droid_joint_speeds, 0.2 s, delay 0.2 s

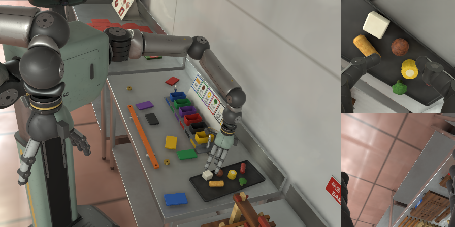R joints -14 147 35 101 -84 55 40, 455 -310 549, 0 0 -100, 0 100 0, 126, tips 0 -75 145, 23 74 147, 0 74 147, -23 74 147. L joints 84 62 -104 84 -69 2 32, 522 441 99, 1 -5 -100, -17 98 -5, 44, tips 0 32 145, 23 -100 131, 0 -30 147, -23 -97 134. Torso joints 818. Base. Camera 961 -611 1101, -47 67 -58, 77 63 11

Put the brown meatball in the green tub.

[0.00, 0.00, 0.00, 0.01, 0.00, 0.00, 0.00, 0.00, 0.000, 0.000, 0.000, 0.000, 0.000, 0.000, 0.000, 0.000, 0.000, 0.000, 0.000, 0.000, -0.24, -0.20, -0.03, -0.34, 0.25, 0.02, -0.12, 0.64, 0.000, 0.000, 0.000, 0.000, 0.000, 0.000, 0.000, 0.000, 0.000, 0.000, 0.000, 0.000, 0.000, 0.000, 0.000, 0.00]
